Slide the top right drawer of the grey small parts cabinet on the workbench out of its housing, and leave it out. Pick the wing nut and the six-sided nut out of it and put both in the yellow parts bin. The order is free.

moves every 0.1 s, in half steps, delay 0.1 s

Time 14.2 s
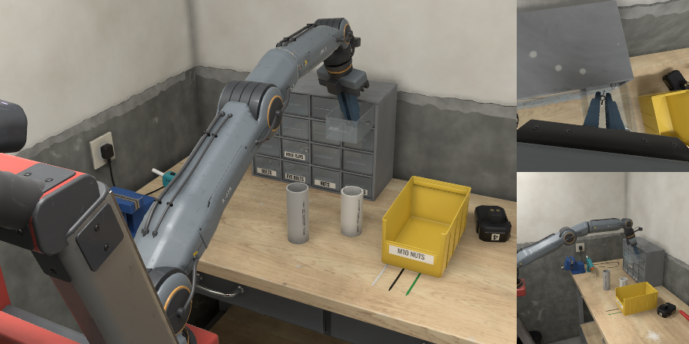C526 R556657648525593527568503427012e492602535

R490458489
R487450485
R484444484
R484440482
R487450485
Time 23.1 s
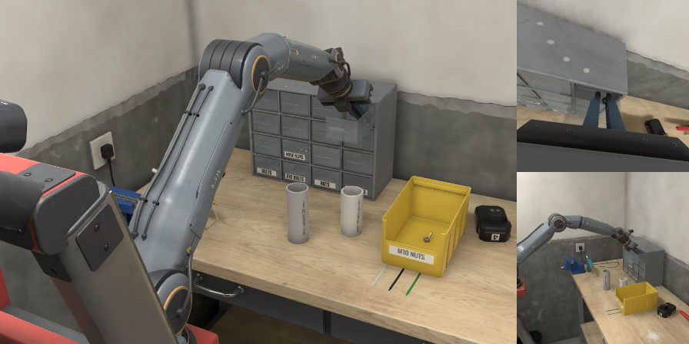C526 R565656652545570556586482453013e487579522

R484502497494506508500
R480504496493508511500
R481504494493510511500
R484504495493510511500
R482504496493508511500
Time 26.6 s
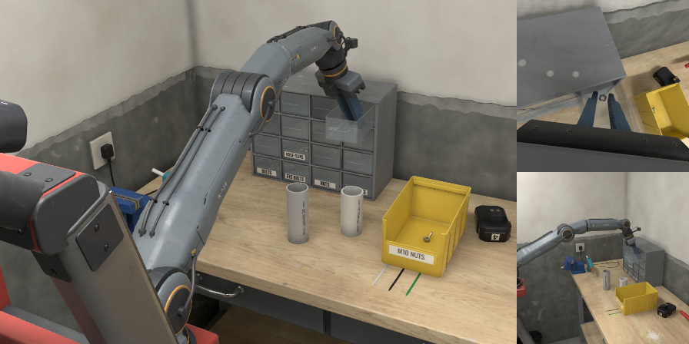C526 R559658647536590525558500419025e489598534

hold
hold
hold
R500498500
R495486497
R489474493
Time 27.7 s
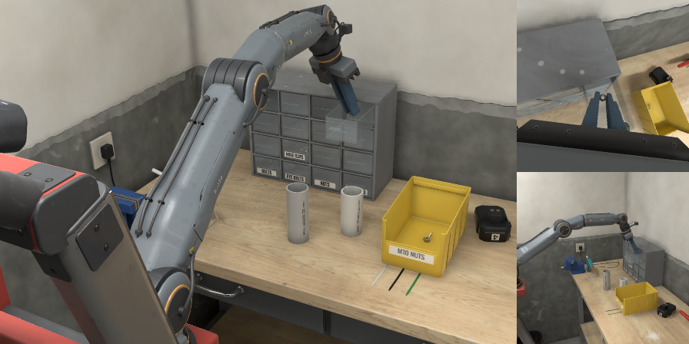C526 R554646644536590525558500419016e486589530

R484462491
R492478494
R497494497
hold
hold
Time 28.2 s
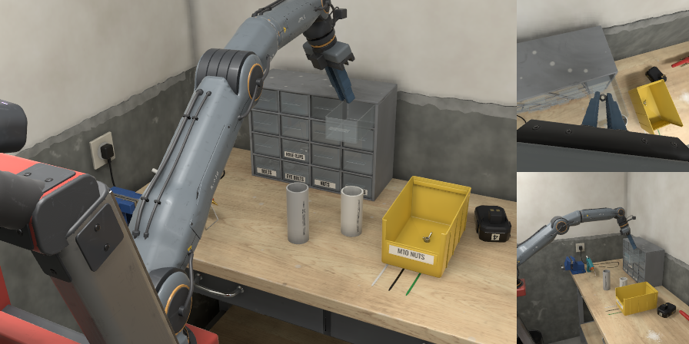C526 R551638642536590525558500419016e484585528

R511498484497500505500
R525498460496500508500
R542496437495500510500
R551496420492500513500
R560504408488500515500
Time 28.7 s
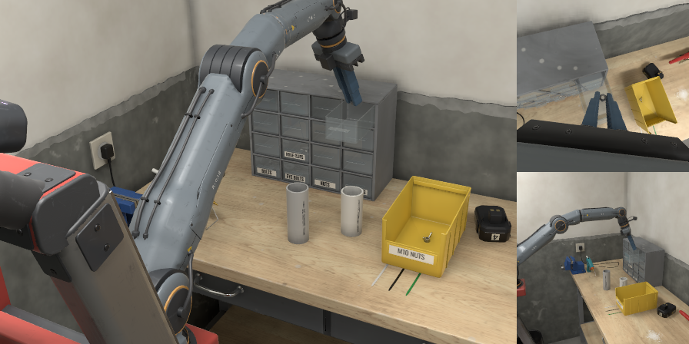C526 R558637632530593522558501419016e489581522

R561512406488500515500
R559526406486500515500
R556536410487500517500
R555544412489502516500
R556550414488502515500
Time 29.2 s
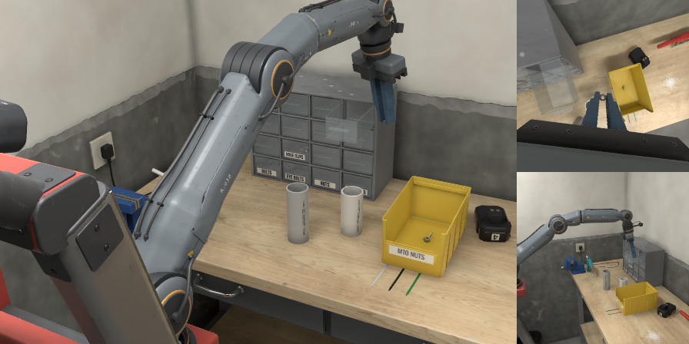C526 R574643606516598512558500419016e500580514

R552554415488500515500
R551558420489500516500
R546566428490500514500
R539580441491500511500
R525590460
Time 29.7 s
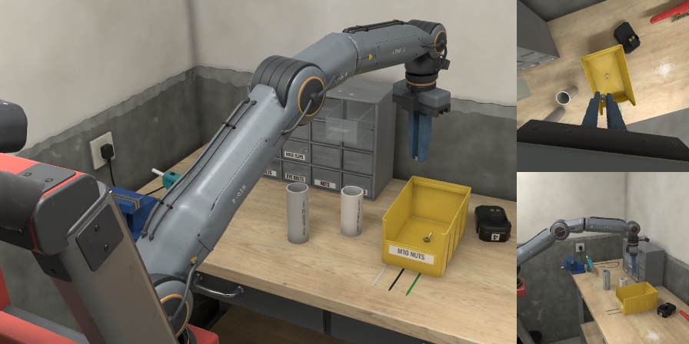C526 R587658586503600503558500419016e511586510

R512598479498500501500
R502598493
R502598499
R500592500
R500588500
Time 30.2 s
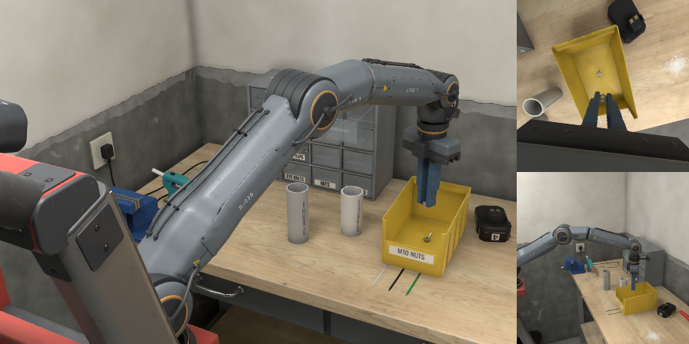C526 R591687581500600500558500419016e516593511

R500582500
R500578500
R500560500
R500546500
R500534500
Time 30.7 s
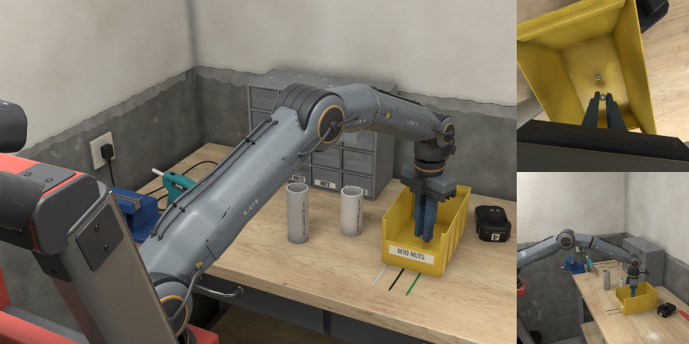C526 R591708581500600500558500419016e519600514

R500528500
R498514501
hold
R500498500
hold
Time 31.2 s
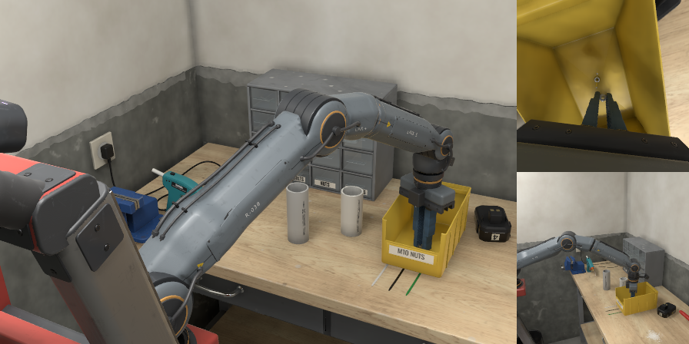C526 R591713581500600500558500419016e519602514

R500500500500500500515
hold
hold
hold
R500496500
R500480500
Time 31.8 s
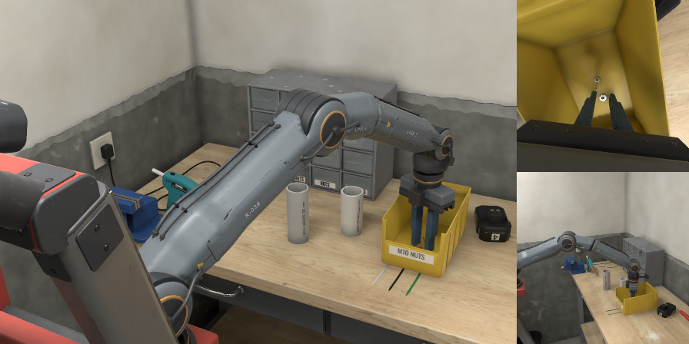C526 R591713581500600500558500419031e519601514

R500462500
R500446500
R500436500
R500420500
R500410500500500500503
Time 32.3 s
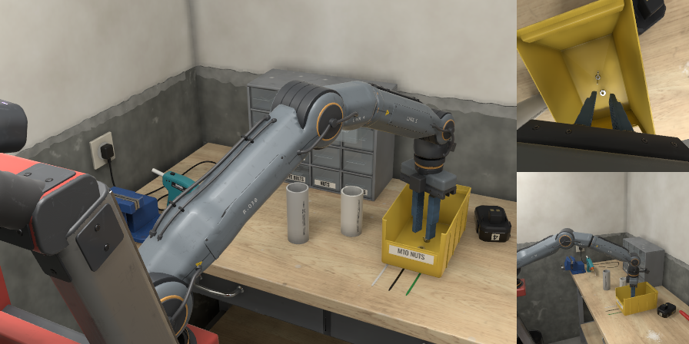C526 R591699581501600500558500419031e517595512

R500404500
R500404500499500503529
R500408500
R500418500500500500517
R500436500
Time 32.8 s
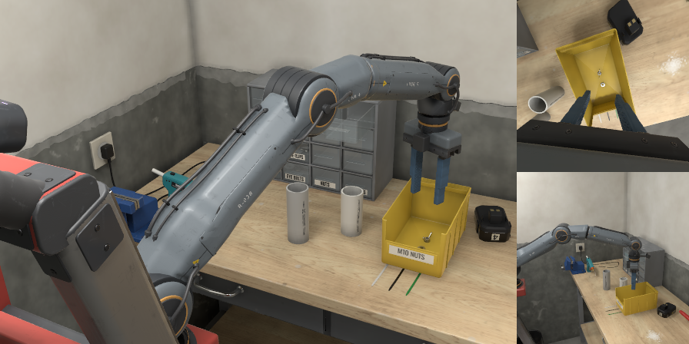C526 R591673581500600500558500419069e514588509

R500458500
R500480500
hold
hold
hold
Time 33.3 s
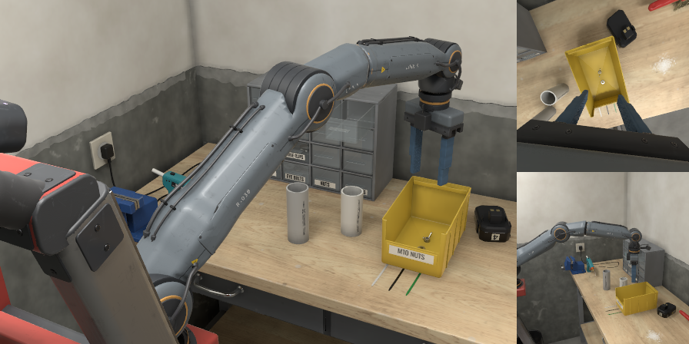C526 R591665581500600500558500419070e514587509

hold
hold
hold
hold
hold
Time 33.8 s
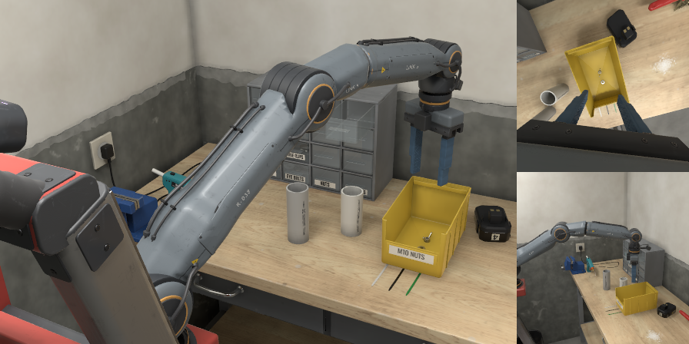C526 R591665581500600500558500419070e514588509

hold
hold
hold
hold
hold
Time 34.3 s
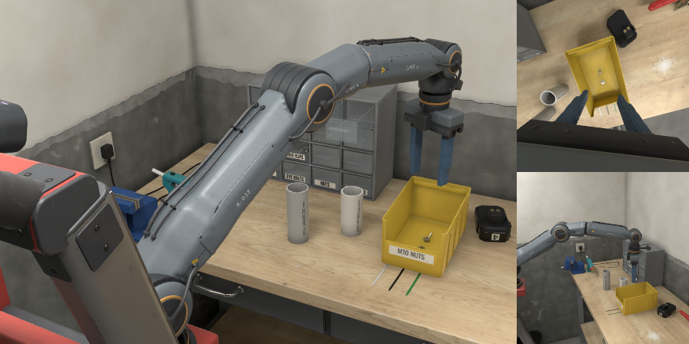C526 R591665581500600500558500419070e514588509

done
